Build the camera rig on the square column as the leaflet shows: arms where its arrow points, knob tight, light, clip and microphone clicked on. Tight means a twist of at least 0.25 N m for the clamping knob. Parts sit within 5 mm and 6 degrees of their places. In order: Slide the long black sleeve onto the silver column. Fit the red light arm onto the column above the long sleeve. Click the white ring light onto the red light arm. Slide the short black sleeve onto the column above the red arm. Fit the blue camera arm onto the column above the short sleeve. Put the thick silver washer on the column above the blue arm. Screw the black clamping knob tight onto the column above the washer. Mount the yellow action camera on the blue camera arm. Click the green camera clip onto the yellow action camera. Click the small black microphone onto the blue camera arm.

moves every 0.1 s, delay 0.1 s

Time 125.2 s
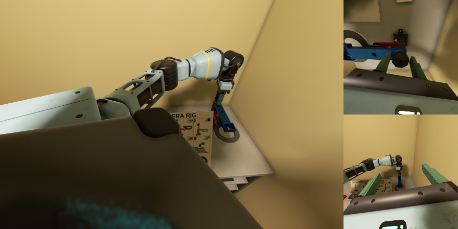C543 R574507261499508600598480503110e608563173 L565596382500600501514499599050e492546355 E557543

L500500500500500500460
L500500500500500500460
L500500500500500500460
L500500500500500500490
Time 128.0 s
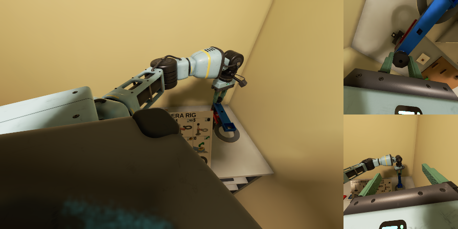C543 R573506261499508600598480503110e608562173 L565595382500600500407500464037e492544355 E557543

L500501501500553500500
L500501501500553500500
L500501500500553500500
L500501500500552500500
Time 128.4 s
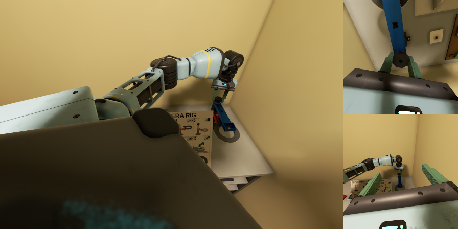C543 R573506261499508600598480503110e608562173 L565595382500600501409500541037e492544355 E557543

L500501500500544500500
L500501501500524500500
L500501501500508500500
hold
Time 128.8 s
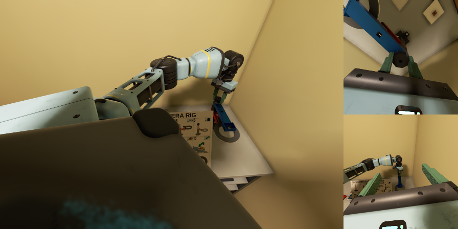C543 R573506261499508600598480503110e608562173 L565595382500600501440500580037e492544355 E557543

hold
L500501500500500500513
hold
hold
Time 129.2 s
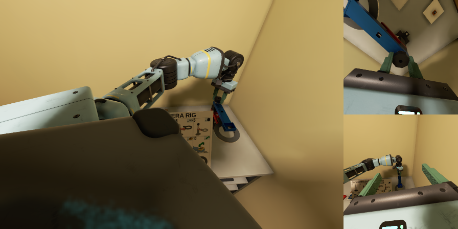C543 R573506261499508600598480503110e608562173 L565595382500600501440500580046e492544355 E557543

hold
L500499500500492500500
L500499500500472500500
L500500500500455500500
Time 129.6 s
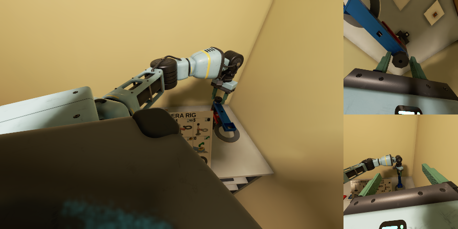C543 R573506261499508600598480503110e608562173 L565595382500600501433500574050e492544355 E557543

L500501500500448500500
L500500500500448500500
L500500500500447500500
L500500500500447500500e500497500
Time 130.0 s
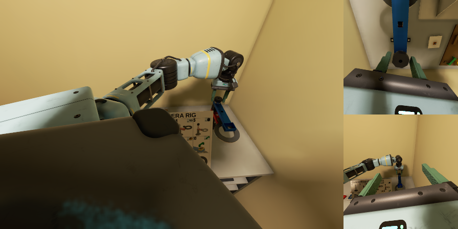C543 R573506261499508600598480503110e608562173 L565595382500600500400500507050e492545355 E557543

L500500500500447500500
L500499500501447500500
L500500500500447500500
L500500500500448500500
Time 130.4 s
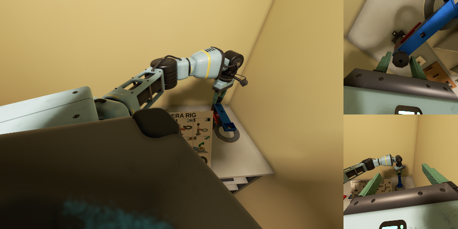C543 R573506261499508600598480503110e608562173 L565595382500600501425501434050e492544355 E557543

L500501500500448500500
L500501500500448500500
L500500500500447500500
L500500500501447500500
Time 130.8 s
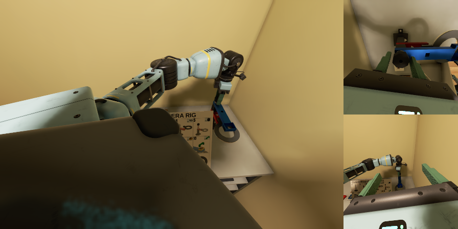C543 R573506261499508600598480503110e608562173 L565596382500600500493500400050e492545355 E557543

L500500500501447500500
L500500500500447500500
L500500500500447500500
L500500500500448500500
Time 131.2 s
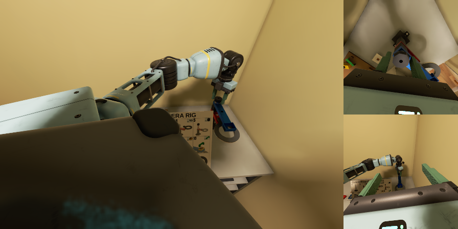C543 R573506261499508600598480503110e608562173 L565596382500600500566500425050e492545355 E557543

L500500500500448500500
L500500500500447500500
L500500500500447500500e500497500
L500500500500447500500
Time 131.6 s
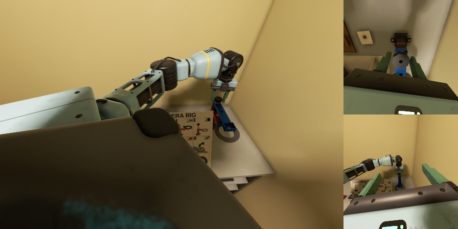C543 R573506261499508600598480503110e608562173 L565596382500600500600500504050e492545355 E557543

L500499500500448500500
L500500500500448500500
L500500500500447500500
L500501500500448500500
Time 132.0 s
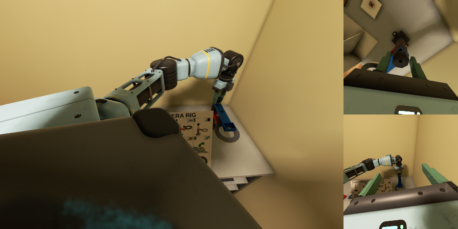C543 R573506261499508600598480503110e608562173 L565595382501600501575499566050e492545355 E557543

L500500500500448500500
L500500500500455500500
L500500500500476500500
hold
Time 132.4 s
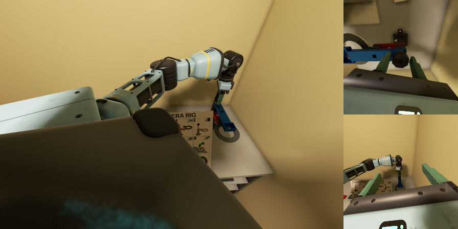C543 R574506261499508600598480503110e608562173 L565596382501600501516499599050e492545355 E557543

L500500500500499500500
L500500500500500500460
L500500500500500500460
L500500500500500500460
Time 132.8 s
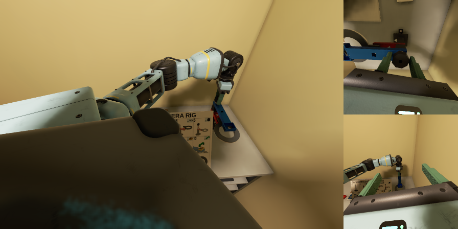C543 R574506261499508600598480503110e608562173 L565596382501600501514499599038e492546355 E557543

L500500500500500500490
L500500500500508500490
L500500500500528500490
L500500500500545500500
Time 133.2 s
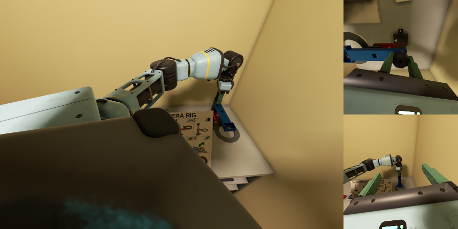C543 R573506261499508600598480503110e608562173 L565596382501600501524499597037e492546355 E557543

L500500500500552500500
L500500500500553500500
L500500500500553500500
L500500500500553500500
